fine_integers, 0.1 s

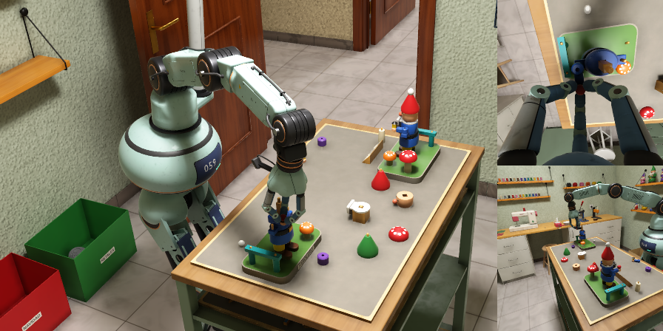R 549 -354 174, -17 -1 -99, 60 80 -11, 11, tips 0 -14 146, 13 7 146, -11 6 146. Base. Camera 1226 -1499 1126, -47 71 -52, 86 51 -9
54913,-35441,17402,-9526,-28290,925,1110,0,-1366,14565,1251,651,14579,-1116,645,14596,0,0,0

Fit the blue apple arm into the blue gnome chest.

54887,-35407,17116,-9618,-28299,955,0,0,-627,14198,289,131,14065,-195,163,14134,-1,-12,0
